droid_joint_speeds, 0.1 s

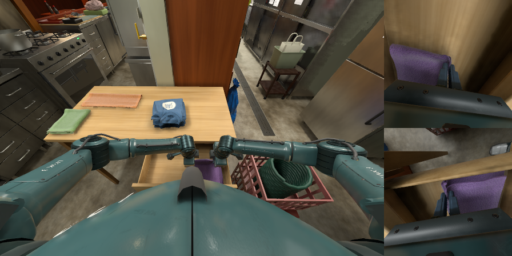R joints 55 34 -95 93 49 -62 -19, 428 -123 719, 17 7 -98, -98 1 -17, 7. L joints 55 15 -95 83 47 -67 -12, 429 7 721, 18 -7 -98, 98 2 18, 5. Torso joints 424. Base. Head 0 49. Camera 107 0 1349, 66 0 -75, 0 -100 0

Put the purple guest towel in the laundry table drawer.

[-0.06, 0.04, -0.01, 0.02, -0.19, 0.12, 0.08, 0.94, -0.03, -0.02, -0.03, -0.05, -0.11, 0.05, 0.06, 0.97, 0.000, 0.000, 0.000, 0.00, 0.00, 0.00]
